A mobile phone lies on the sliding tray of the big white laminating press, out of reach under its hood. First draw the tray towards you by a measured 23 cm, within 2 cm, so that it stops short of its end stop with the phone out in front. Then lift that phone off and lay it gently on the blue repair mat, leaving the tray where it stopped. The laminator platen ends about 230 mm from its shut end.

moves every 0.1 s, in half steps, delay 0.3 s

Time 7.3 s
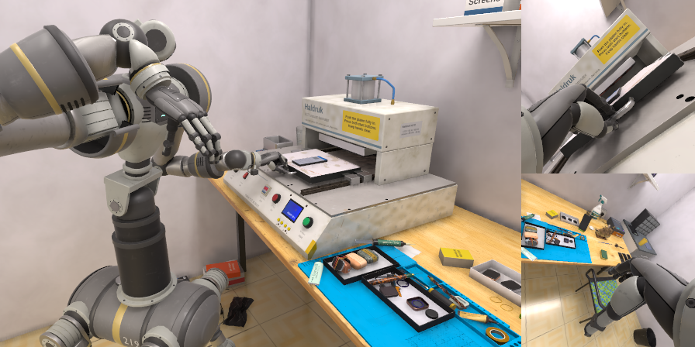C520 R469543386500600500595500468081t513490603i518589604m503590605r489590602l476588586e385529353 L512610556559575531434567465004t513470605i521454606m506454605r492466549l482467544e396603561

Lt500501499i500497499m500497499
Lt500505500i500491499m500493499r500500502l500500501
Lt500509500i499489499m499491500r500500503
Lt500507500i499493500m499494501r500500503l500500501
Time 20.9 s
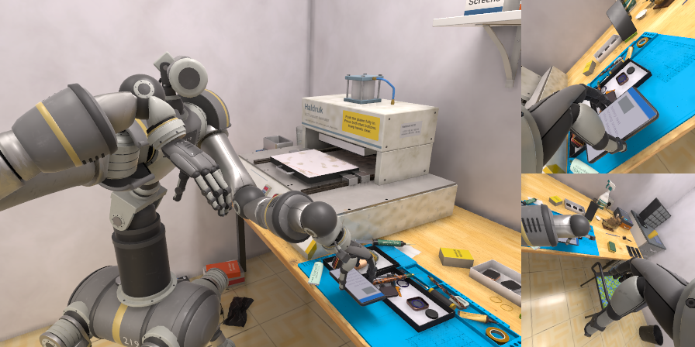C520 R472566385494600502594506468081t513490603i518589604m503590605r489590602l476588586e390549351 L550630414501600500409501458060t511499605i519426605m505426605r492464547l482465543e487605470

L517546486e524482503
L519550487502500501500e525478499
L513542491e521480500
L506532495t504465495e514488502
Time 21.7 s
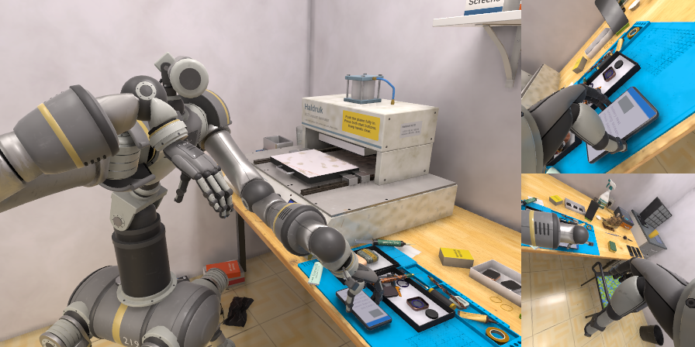C520 R472566385494600502594506468081t513490603i518589604m503590605r489590602l476588586e391549350 L554643411500600501409501458060t512499605i519426605m505426605r492464547l482465543e493600470

hold
L500504500498500499500
L498506499e504502507
L498506501e508498507
L500504500e507496504
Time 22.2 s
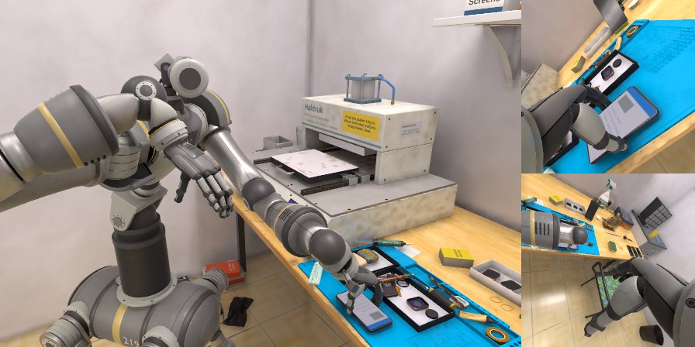C520 R472566385494600502594506468081t513490603i518589604m503590605r489590602l476588586e391549350 L555644411501600500409501458060t514499605i519426605m505426605r492464547l482465543e493600471

L500506500t501464495e506498502
L500508500e506498502
L500510500e505498504
L500500500e498502499
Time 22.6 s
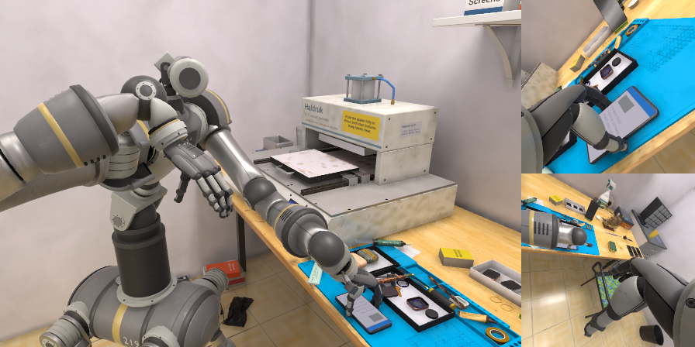C520 R472566385494600502594506468081t513490603i518589604m503590605r489590602l476588586e390549351 L554645411501600500409501458060t513499605i519426605m505426605r492464547l482465543e494599472

hold
hold
hold
Lt500464495
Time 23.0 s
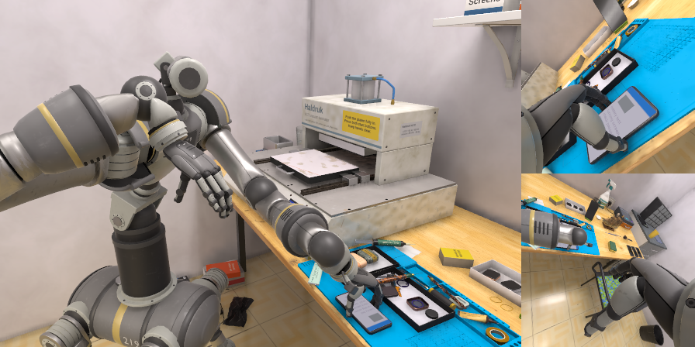C520 R472566385494600502594506468081t513490603i518589604m503590605r489590602l476588586e391549350 L554645411501600500409501458060t513499605i519426605m505427605r492464547l482465543e495599472

L500500500
Lt500478499i500510500m500511499
Lt501496500i500502500m500502500
Lt501500500i500499500m500499500
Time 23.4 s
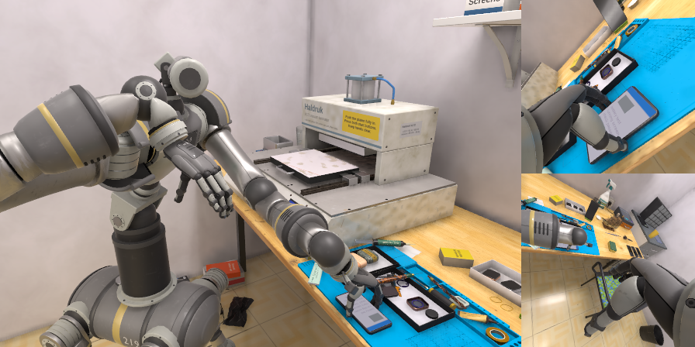C520 R472566385494600502594506468081t513490603i518589604m503590605r489590602l476588586e391549350 L554645411501600500409501458060t512499605i519426605m505426605r492464547l482465543e495599472

Lt501500500
Lt500500501i500499500m500499500
Li500499500m500499500
Lt500503500i500496500m500496500
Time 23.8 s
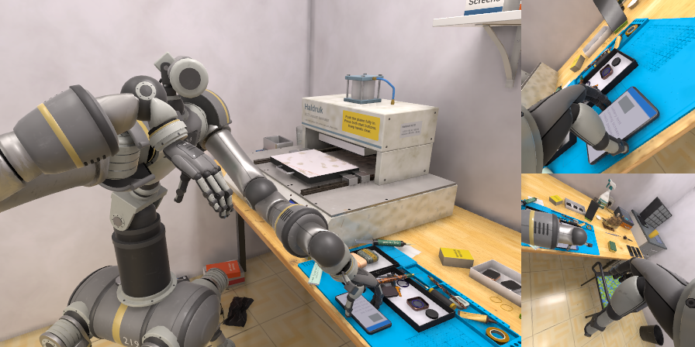C520 R472566385494600502594506468081t513490603i518589604m503590605r489590602l476588586e391549350 L554645411501600500409501458064t513502604i520425605m505425605r492464547l482465543e495599472

Lt500506499i500492500m500491500r500501503l500501501
Ll500502505
Lt500502500r500503504l500501503
L500498500t500499501r500501504l500501502
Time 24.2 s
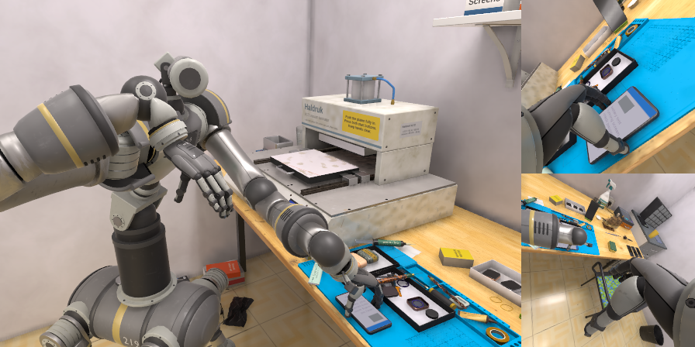C520 R472566385494600502594506468081t513490603i518589604m503590605r489590602l476588586e391549350 L554645411501600500409501458071t513504605i520420606m505421605r492464548l482465543e495599472

L500490500r500501504l500500501
L500478500t500498500r500499503e511494505
L500464500r500500502l501500501e520490510
L499450502t500503499i500496500m500497500l501500501e527484515
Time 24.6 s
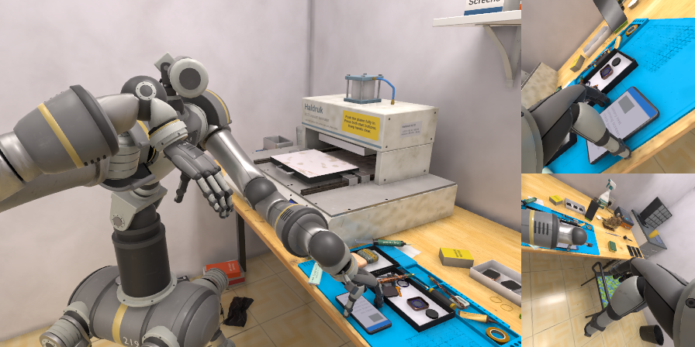C520 R472566385494600502594506468081t513490603i518589604m503590605r489590602l476588586e391549350 L554644411501600500409501458077t513506605i520416605m505416605r492466553l482467546e495599472

L497436503t500506499i500494499m500495500r500500501l500500501e531478516
L494426506m500495500l500500501e536474519
L489426509500498500500l500500501e539472522
L487434515l500500501e539474524
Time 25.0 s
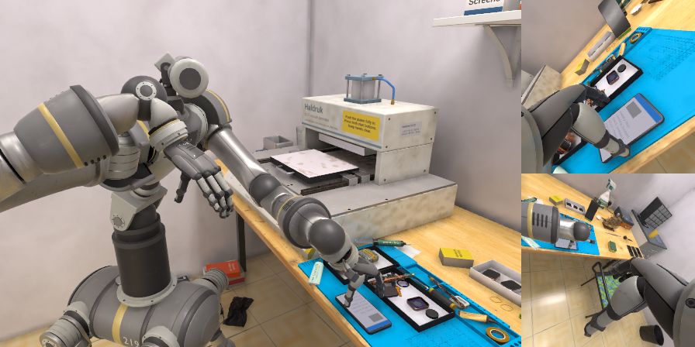C520 R472566385494600502594506468081t513490603i518589604m503590605r489590602l476588586e391549350 L554634411501600500409501458080t513508604i520412605m505413605r492466555l482467548e500596475

L485446516500500500500l500500501e532478524
L485462514l500500501e523484520
L491482508
hold
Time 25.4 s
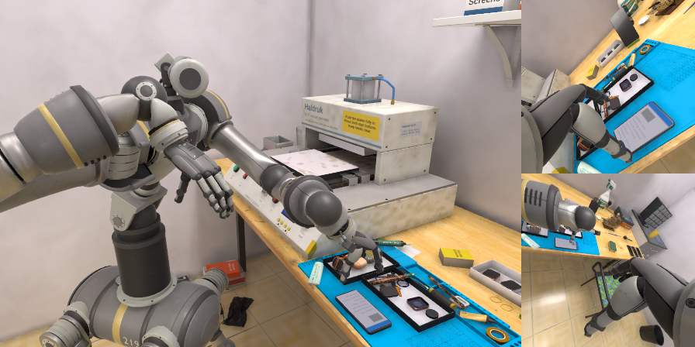C520 R472566385494600502594506468081t513490603i518589604m503590605r489590602l476588586e391549350 L551620414501600500410501457080t513511603i520411604m505410605r492466555l482467549e508591480

Ll501500501
hold
L500498500
hold
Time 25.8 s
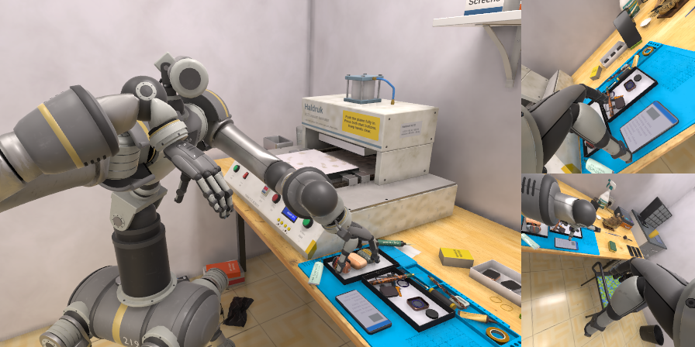C520 R472566385494600502594506468081t513490603i518589604m503590605r489590602l476588586e391549350 L550618415501600500410501457080t513511603i520411604m505410605r492466555l482467550e509590481

hold
hold
hold
hold
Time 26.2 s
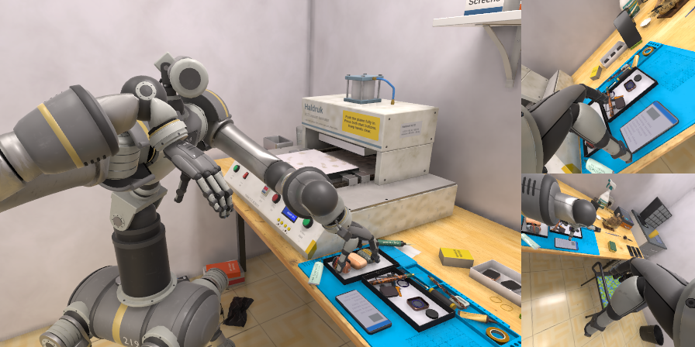C520 R472566385494600502594506468081t513490603i518589604m503590605r489590602l476588586e391549350 L550617415501600500410501457080t513511603i520411604m505410605r492466556l482467550e509590481

hold
hold
hold
hold
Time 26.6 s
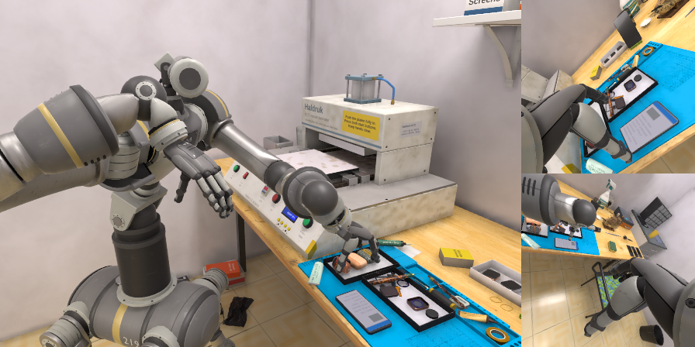C520 R472566385494600502594506468081t513490603i518589604m503590605r489590602l476588586e391549350 L550617415501600500410501457080t513511603i520411604m505410605r492466556l482467550e509590481

done
